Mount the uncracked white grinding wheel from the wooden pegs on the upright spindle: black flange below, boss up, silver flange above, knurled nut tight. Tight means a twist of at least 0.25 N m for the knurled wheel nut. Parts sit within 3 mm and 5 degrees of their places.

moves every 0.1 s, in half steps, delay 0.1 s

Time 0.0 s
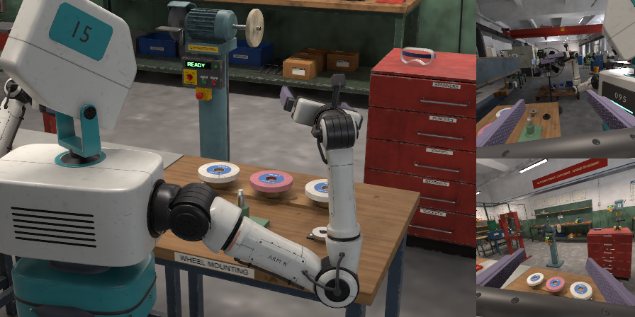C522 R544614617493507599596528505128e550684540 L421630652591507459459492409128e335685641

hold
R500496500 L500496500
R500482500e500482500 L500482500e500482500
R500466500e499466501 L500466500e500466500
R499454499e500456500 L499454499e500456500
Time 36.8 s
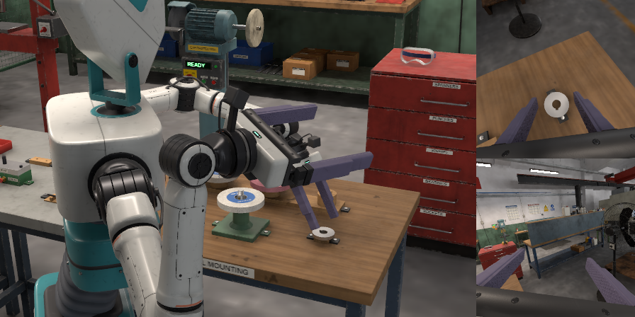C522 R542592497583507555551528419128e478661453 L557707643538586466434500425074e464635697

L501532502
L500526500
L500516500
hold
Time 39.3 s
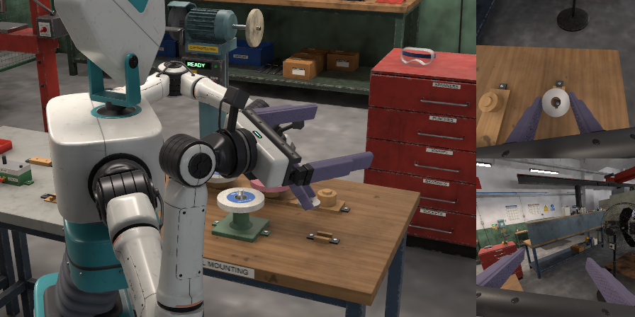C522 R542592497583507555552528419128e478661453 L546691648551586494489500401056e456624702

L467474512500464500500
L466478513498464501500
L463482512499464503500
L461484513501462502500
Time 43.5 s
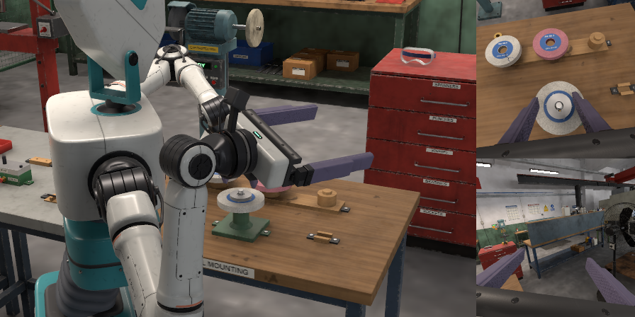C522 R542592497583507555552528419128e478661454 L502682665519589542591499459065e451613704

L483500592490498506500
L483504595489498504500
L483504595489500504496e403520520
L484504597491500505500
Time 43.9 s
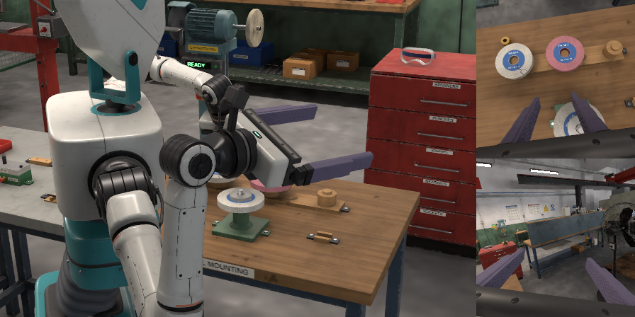C522 R542592497583507555552528419128e478661454 L499681686515593533592500460061e428618711

L484504597491500505500
L483506595490500506500
L483506595490500506496
L483504595489500504500
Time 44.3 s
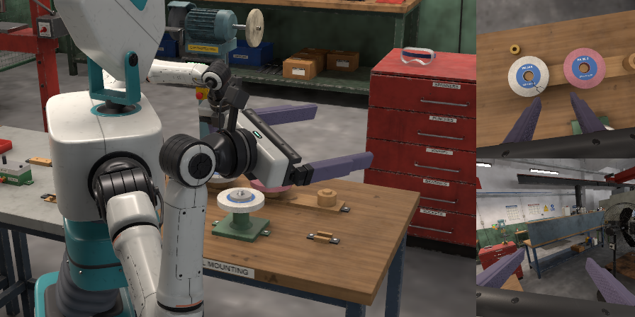C522 R542591497583507555552528419128e478661453 L495683707511596525592500460057e415623712

L483508595489500504500
L482514593491500505500
L482524591491500505500
L486534589489500504500
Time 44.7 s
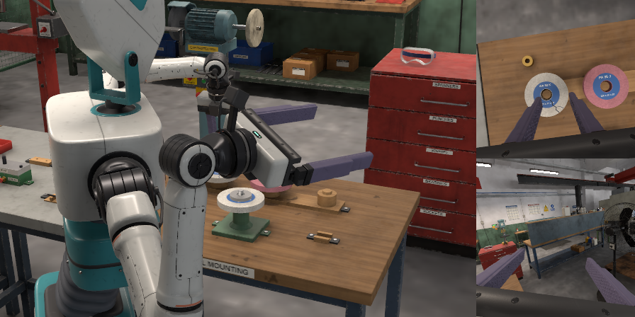C522 R542591497583507555552528419128e478661453 L491685728507598516592500460057e412625712

L486542584489500504497
L485550580490500506500e528498500
L487558574491500505500e538498502
L489560570491500505500e548504500
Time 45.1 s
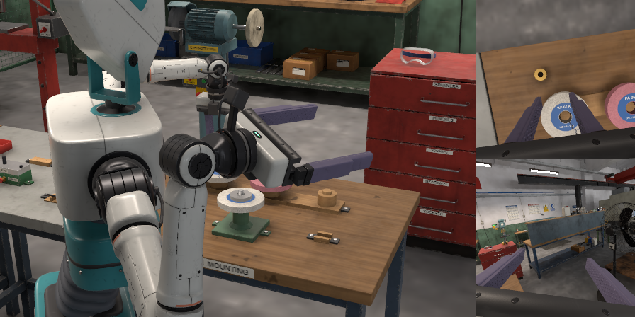C522 R542591497583507555552528419128e478661454 L488695746503600506592500460057e418625712

L490554559493500504500e550508499
L494540542495500503500
L498524524
L500510509
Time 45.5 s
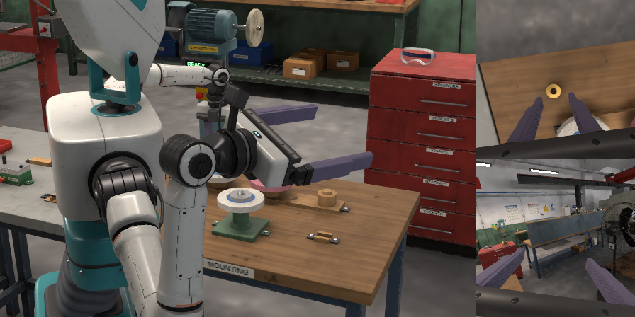C522 R542592497583507555551528419128e478661453 L486706758500600499592500460054e428627712

hold
L500500500
hold
L500508500
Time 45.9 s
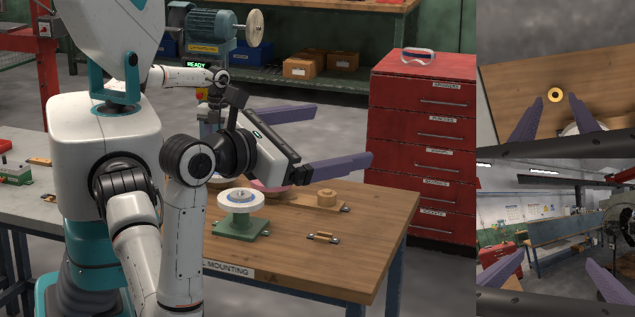C522 R542592497583507555551528419128e478661453 L485706758500600500592500460054e427627712

L501520502
L501530502500500500497
L500534500
L500534500
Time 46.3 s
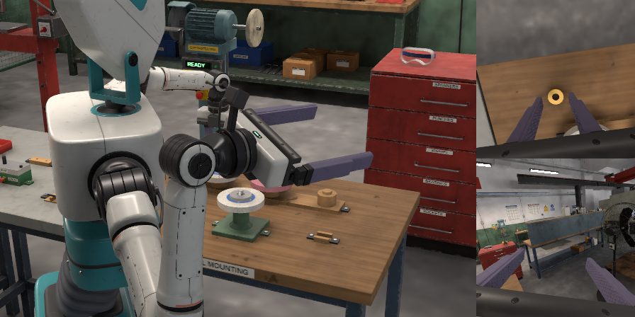C522 R542592497583507555552528419128e478661453 L486711758500600500592500460054e429629712

L500530500500500500495
L500520500
L500510500
hold
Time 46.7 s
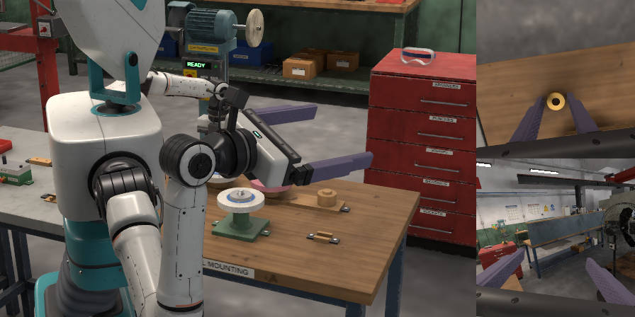C522 R542592497583507555552528419128e478661453 L485717758500600500592500460049e430630711

hold
L502498499500500500477
hold
L500500500
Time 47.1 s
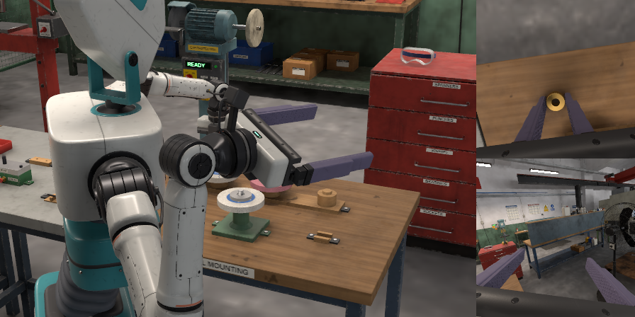C522 R542592497583507555551528419128e478661453 L486717758500600500592500460037e430630711

hold
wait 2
L500476496500498500500
L502452487500494500500
L504430475500488500500
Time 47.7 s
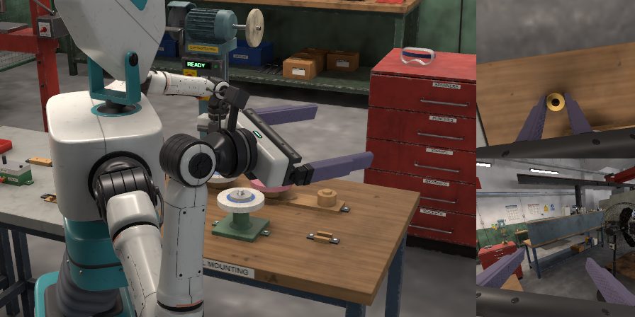C522 R542591497583507555551528419128e478661453 L486712757500600500592500462037e428628712

L507416464500482500500
L508410457498480501500
L508412449498480501500
L511422439498478501500
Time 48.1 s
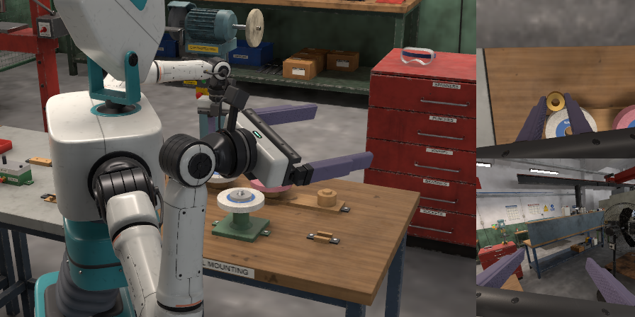C522 R542592497583507555551528419128e478661453 L488693748500600501597500476037e421624712

L513434426498476501500
L515452413498476501500
L517470405498478501500e495486499
L517488401498480501500
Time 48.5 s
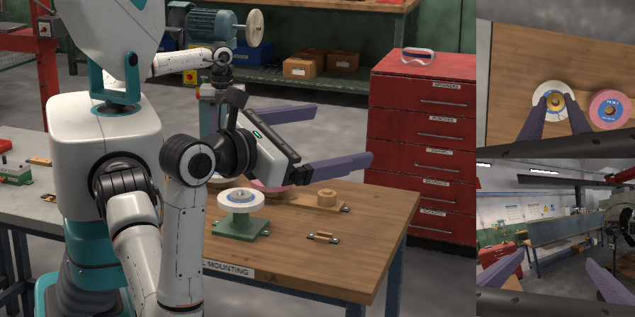C522 R542592497583507555551528419128e478661453 L491682730500600501600500493037e418621712

L518496398497480499500
L518500398497478499500
L518502398498480501500
L518502398498480501500
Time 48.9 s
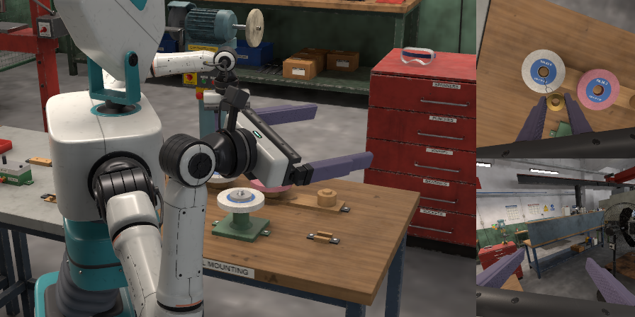C522 R542591497583507555551528419128e478661453 L494681708500600501600500509037e420621712

L520500397498480501500
L520500397497480499500
L518500398497480499500e544480493
L516500399498480501500
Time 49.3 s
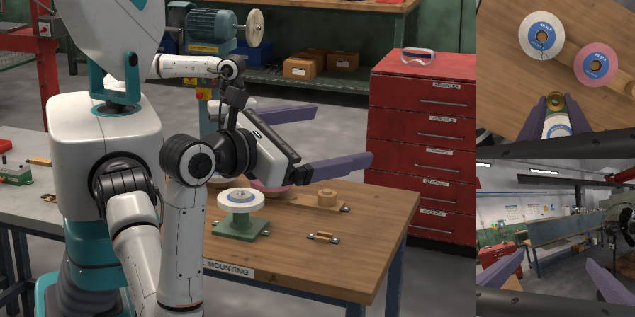C522 R542591497583507555551528419128e478661453 L498682685500600501597500525037e428618711

L519500400498480501500
L518504402498478501500
L516508410497478499500
L511518439497484499500
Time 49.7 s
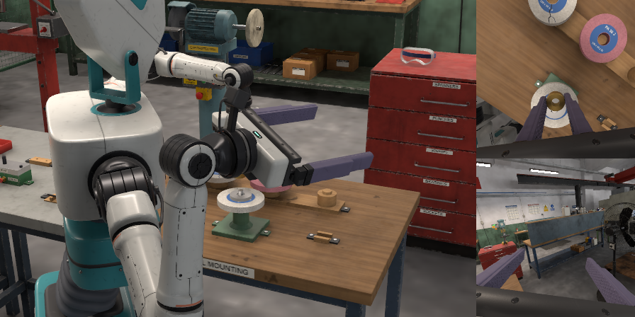C522 R542592497583507555551528419128e478661454 L502683664500600501592500540037e442614708

L505526468497490499500
L500520488500494500500
Le502496499
hold
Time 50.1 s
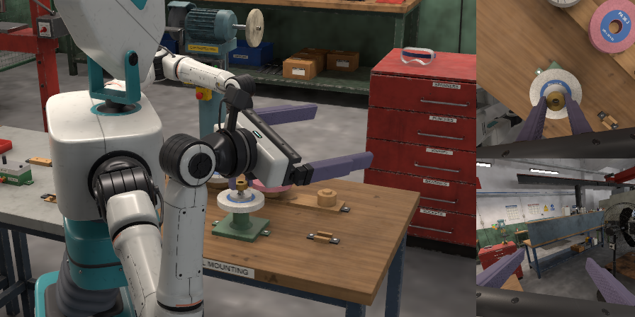C522 R542592497583507555551528419128e478661454 L503686659500600500590500545037e445614707

hold
L501506502
L501510502
L500510500
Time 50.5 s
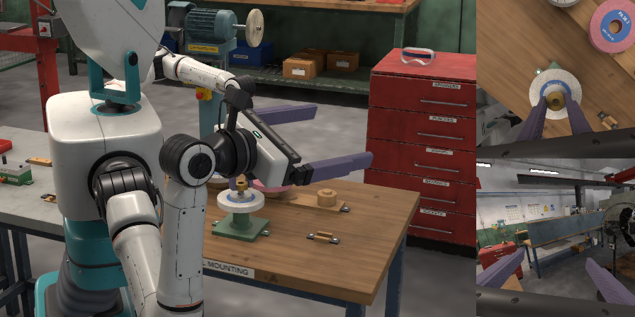C522 R542592497583507555551528419128e478661454 L503688659499600500590500545037e445615706

L500506500
L500506500
L500506500
hold
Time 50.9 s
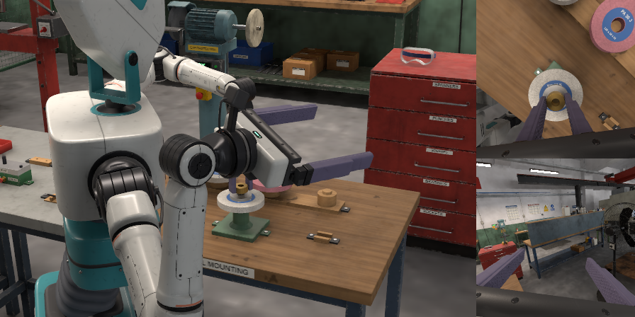C522 R542591497583507555552528419128e478661454 L503689659500600500590500545037e445615707

hold
L500502500500546500500
L500502500500590500500
L500502500500606500500e498500501
L500502500500606500500
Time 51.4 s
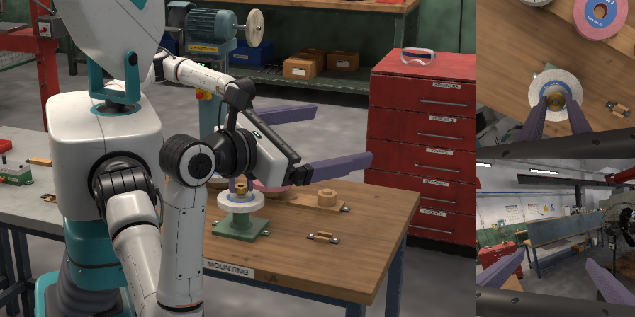C522 R542592497583507555552528419128e478661454 L503689659500600500600500502037e445616707

L500502500500606500500
L500502500500608500500
L500502500500608500500e500502500
L500502500500606500500
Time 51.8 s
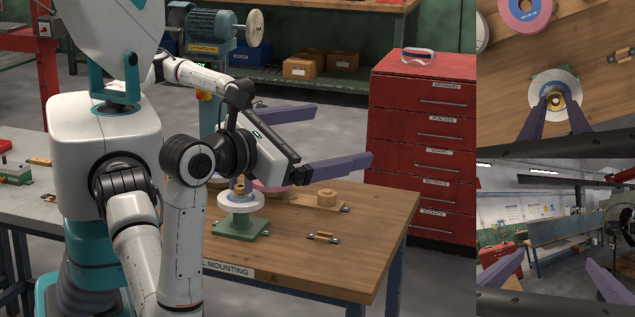C522 R542592497583507555552528419128e478661454 L503689659500600500570500428037e445617707

L500502500500606500500
L500502500500608500500
L500502500500608500500e500500500
L500502500500606500500
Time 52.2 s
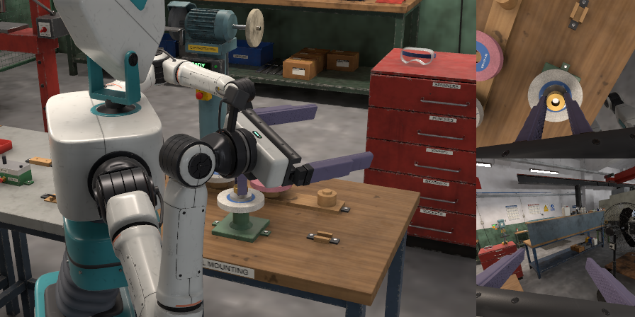C522 R542591497583507555552528419128e478661454 L503689659500600500495500400037e445618707

L501502502500606500500
L501500502501608502500
L501500502501606502500
L501500502500606500500e500502500
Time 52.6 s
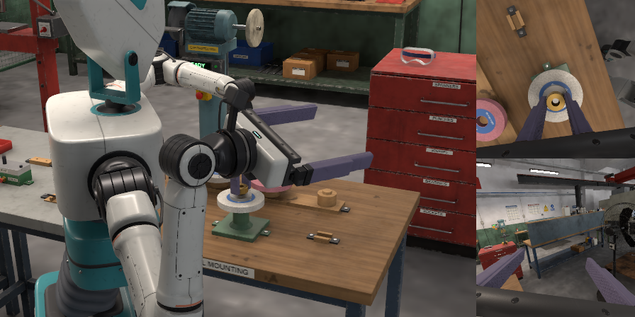C522 R542592497583507555551528419128e478661454 L503689659500600500424500435037e445619707

L501500502500608500500
L501500502500608500500
L501500502500606500500e500500500
L501500502500606500500
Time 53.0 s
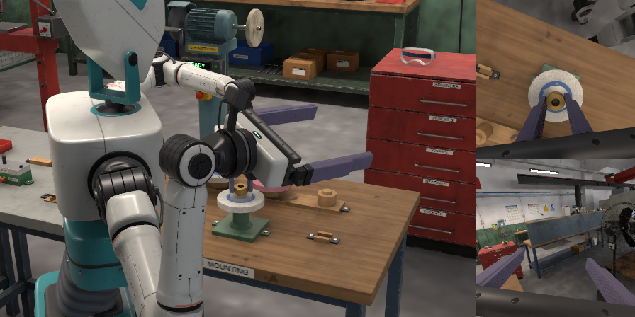C522 R542592497583507555552528419128e478661454 L503689659500600500401500511037e445620707

L501500502500606500500
L501500502500606500500
L501500502500606500500e498500501
L501500502500608500500
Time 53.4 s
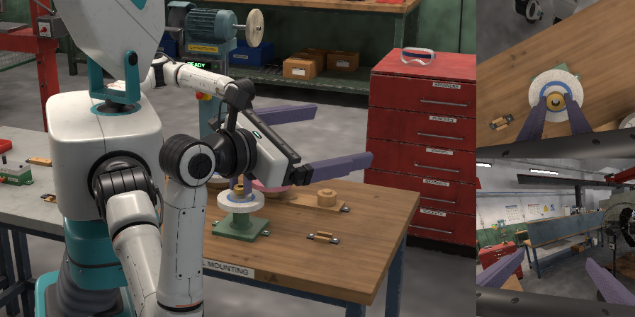C522 R542592497583507555552528419128e478661454 L503689659500600500440500580037e445620707

L501500502500608500500
L501500502500606500500e502502499
L501500502500606500500
L501500502500600500500
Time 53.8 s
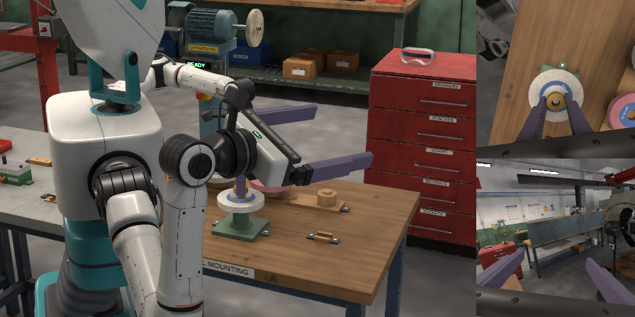C522 R542592497583507555551528419128e478661454 L503689659500600500517500599037e445621707

L501500502500562500500
hold
hold
hold
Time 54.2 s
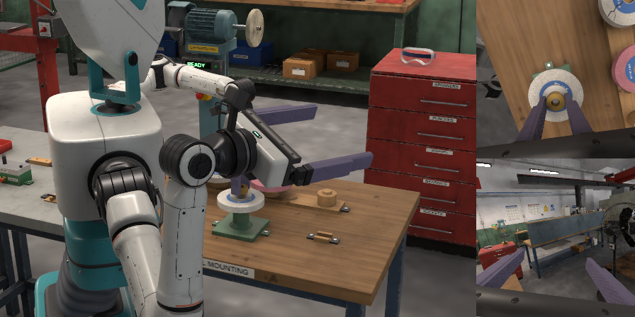C522 R542592497583507555552528419128e478661454 L503689659500600500553500585037e445622707

L501500502500500500510
L501500502500500500509
hold
hold
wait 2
